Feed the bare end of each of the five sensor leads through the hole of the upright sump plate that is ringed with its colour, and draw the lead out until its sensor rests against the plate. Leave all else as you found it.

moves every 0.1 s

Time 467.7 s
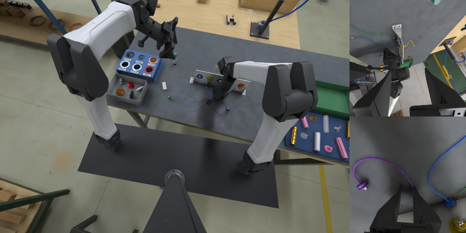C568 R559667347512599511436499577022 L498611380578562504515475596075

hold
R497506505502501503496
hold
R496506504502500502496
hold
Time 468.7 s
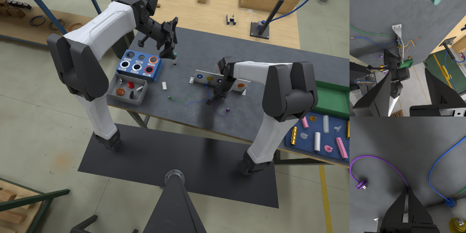C568 R559667347512599511436499577006 L498611380578562504515475596075

hold
hold
hold
hold
R497493504508499504500
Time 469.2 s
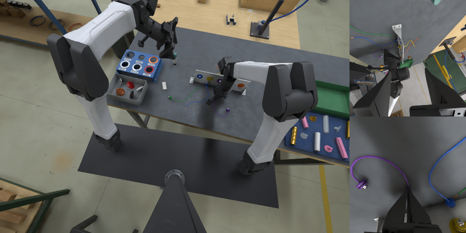C568 R559667347512599512436499577001 L498611380578562504515475596075

R498482503514497506500
R496477503519495508500
R496476505521496509500
R496480506522497510500
R497485505521497510500
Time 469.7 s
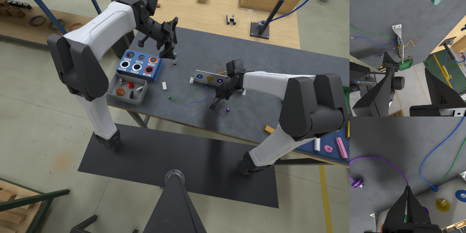C568 R557659348498592539434470569001 L498611380578562504515475596075

R497488503520497510500
R496489501520497510500
R496488501520498511500
R496487502518499511500
R498489502513500508500
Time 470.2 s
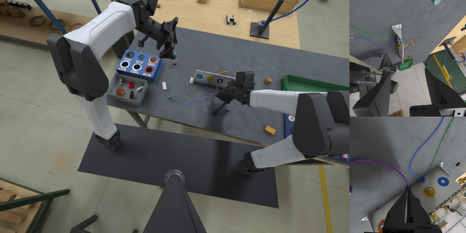C568 R555655348483576562440442554001 L498611380578562504515475596075

hold
hold
hold
R500497500
hold
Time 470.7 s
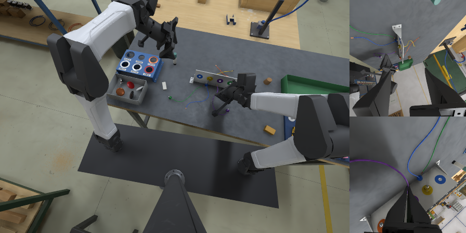C568 R555655348482574564440440553001 L498611380578562504515475596075

hold
hold
R506501505497506505500
R511504509493510507500
R510504510493509506500
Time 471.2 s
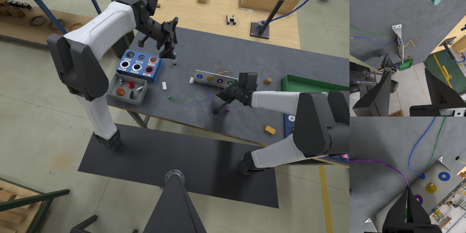C568 R557656350483577562447440560001 L498611380578562504515475596075

R504501510
R500499508
R500499507
hold
R500500503
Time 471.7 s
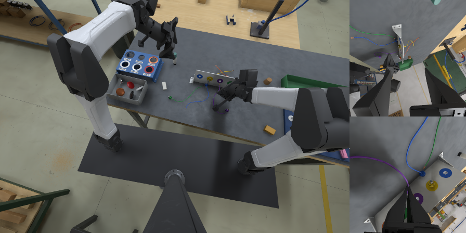C568 R558655352483577561449440562001 L498611380578562504515475596075

hold
hold
hold
R501495505502501500500
R502491507504502499500
R503490508505502499500
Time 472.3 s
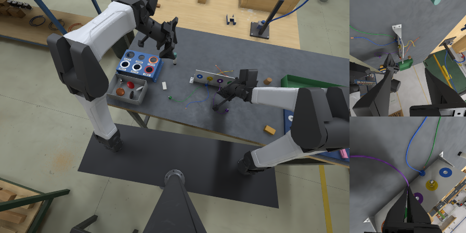C568 R558655353484577562449440561001 L498611380578562504515475596075

hold
hold
hold
R499495503502500501500
R498497503
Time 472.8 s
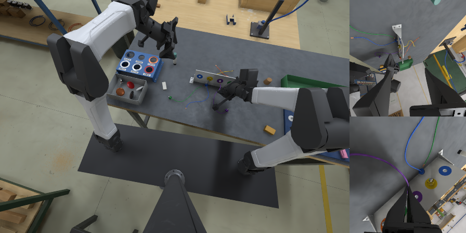C568 R558655354485576563449439561001 L498611380578562504515475596075

R498496505503499501500
R500494507504500501500
R498493508504500501500
R498493508505500501500
R500494507
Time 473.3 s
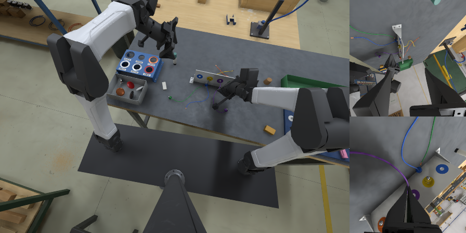C568 R558653356484573566449437558001 L498611380578562504515475596075

hold
hold
hold
R499501502500500500500
R499505503
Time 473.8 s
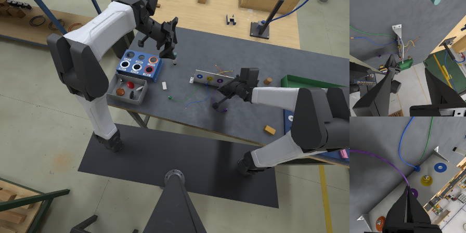C568 R558653356484573567449436557001 L498611380578562504515475596075

R500505505501500500500
R500504508502500501500
R500502509503500500500
R499502510504500500500
hold
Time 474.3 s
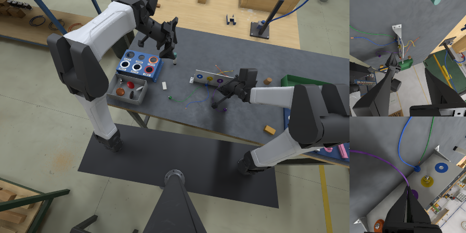C568 R558654359484570569449434555001 L498611380578562504515475596075

hold
hold
hold
hold
R502501509503498498500
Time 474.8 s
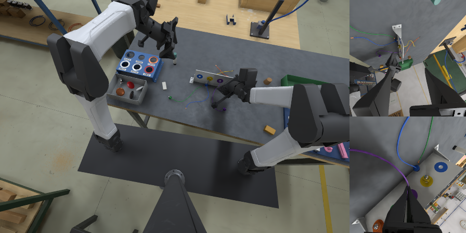C568 R558654359484570570449434555001 L498611380578562504515475596075

R504501515506495495500
R505504515510492493500
R506506512513490491500
R507506512515489491500
R507505511515489492500
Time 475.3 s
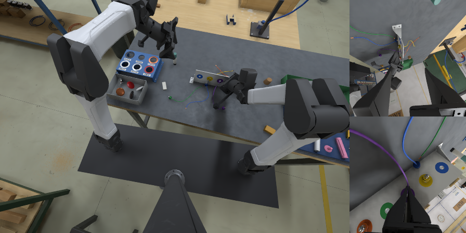C568 R560655365482560578436433538001 L498611380578562504515475596075

R508504510514490494500
R508503509512491496500
R506503506
R503504501503497499500
hold
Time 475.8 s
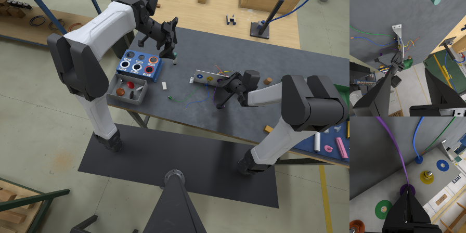C568 R562655369476548584429432519001 L498611380578562504515475596075

hold
hold
hold
R500502497499500500512
R499499495499500500515
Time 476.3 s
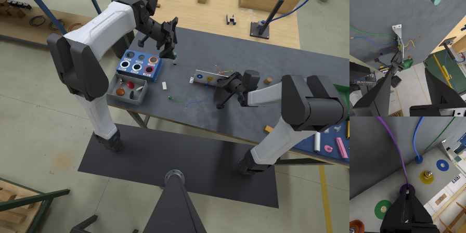C568 R562655369476548584429432519015 L498611380578562504515475596075

R499498494
R499496492499500500504
R500491487499499498500
R501488482498498494500
R507487483496497489500
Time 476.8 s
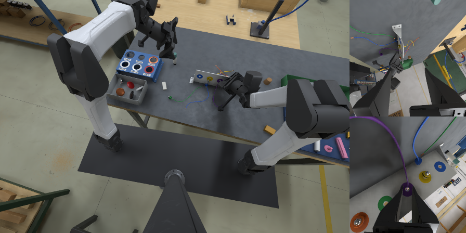C568 R562653364477551583426435519020 L498611380578562504515475596075

R512489487494497485500
R514493488491496483500
R514494489491495484500
R509493494495496489500
hold
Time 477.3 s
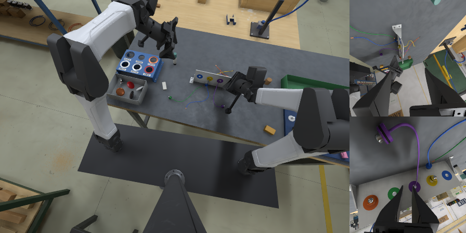C568 R567652358484565574413455522020 L498611380578562504515475596075

R502493502501500498500
R501493503
R500489504501499499504
R499473504498496498500
R498457505495493496500
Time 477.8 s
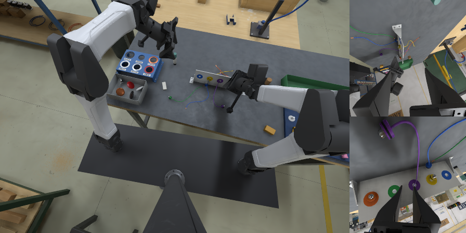C568 R567648358484568571412457521024 L498611380578562504515475596075

R496458509491490495500
R496471512488488493500
R496486515485487491500
R496496517483486490500
R496500519482487489500
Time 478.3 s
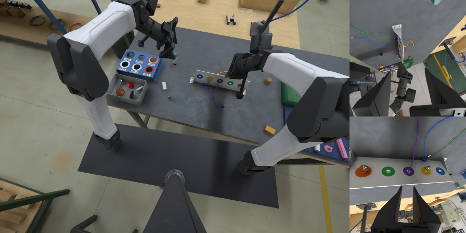C568 R566638364482582555405471513024 L498611380578562504515475596075

R497501520482487489500
R497503521482488488500
R497506523483488488500
R497514521483489488500
R498522519484490489500
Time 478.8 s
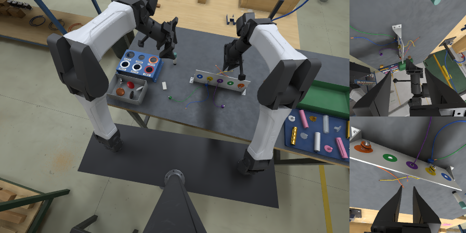C568 R565639377492596528400492500024 L498611380578562504515475596075

R499532512487493492500
R500537505491496496500
R500534500494498498500
R499530499496499499500
R501529499497499499500
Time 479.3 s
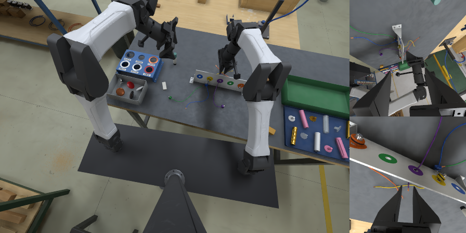C568 R566650379496598519400496496024 L498611380578562504515475596075

R500529497
R499523496497499499500
hold
R501509498498499499476
hold
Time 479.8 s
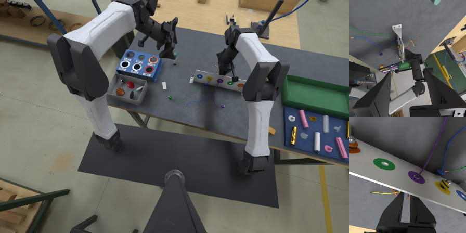C568 R566655379496598517400497496003 L498611380578562504515475596075

hold
hold
hold
hold
R505495502503506499500
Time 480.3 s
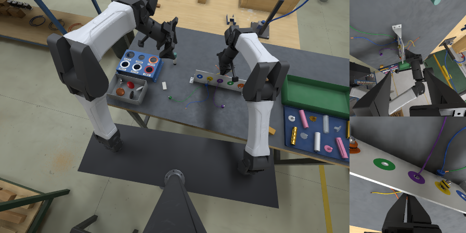C568 R566655379496598517400497497002 L498611380578562504515475596075

R510484506508513500500
R515477508512517500500
R521472513515519499500
R529474518517519498500
R534480521516519497500
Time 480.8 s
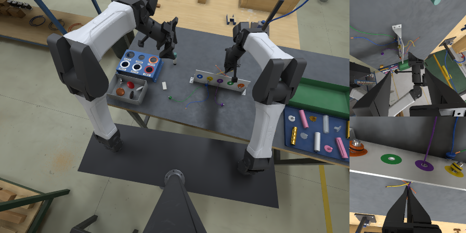C568 R574649384504594534403496522002 L498611380578562504515475596075

R538488520514518497500
R538495518512516496500
R538498516510514496500
R538498516510514496500
R539500519510513496500
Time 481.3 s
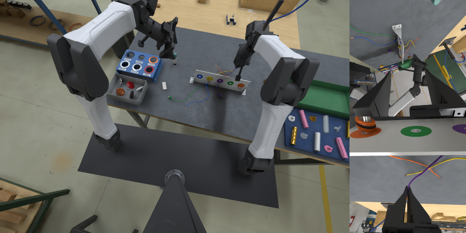C568 R590649392518587547410496543002 L498611380578562504515475596075

R539504520508513496500
R539505520507512496500
R538505521506512497500
R535505519505510497500
R531505518504509497500
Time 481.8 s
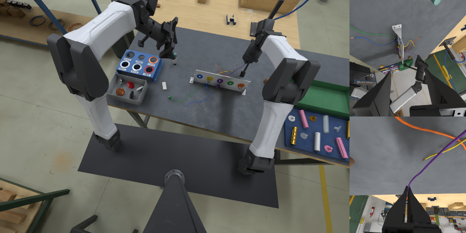C568 R605649400530580551417495556002 L498611380578562504515475596075

R524508512
R518510507500504499500
R515511504499502499500
R513510504498501499500
R512510504499500499500
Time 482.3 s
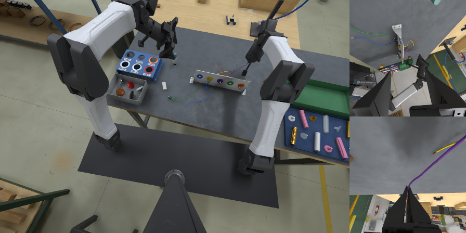C568 R611651404533580551419495559002 L498611380578562504515475596075

R511510505499499500500
R513510505
R515509506
R516506505
hold
